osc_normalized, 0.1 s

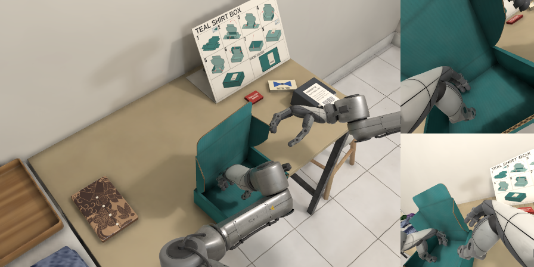R 612 -201 157, -2 87 -50, 99 8 9, 56, tips 13 14 134, 25 87 136, 7 87 135, -11 87 131. L 599 -8 46, 0 0 -100, -100 -8 0, 49, tips 14 -24 134, 26 -85 135, 7 -92 137, -11 -87 132. Base. Camera 151 529 1148, 49 -41 -77, -64 -77 1

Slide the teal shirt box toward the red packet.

[-0.003, -0.001, 0.004, 0.000, 0.000, 0.000, -0.09, 0.000, 0.000, 0.000, 0.000, 0.000, 0.000, 0.000, 0.000, 0.000, 0.000, 0.000, 0.000, -0.038, -0.001, 0.087, 0.000, 0.000, 0.000, -0.05, -0.002, 0.012, 0.000, 0.000, 0.000, 0.000, 0.000, 0.006, -0.005, 0.000, 0.000, 0.000, 0.000, 0.000, 0.000]
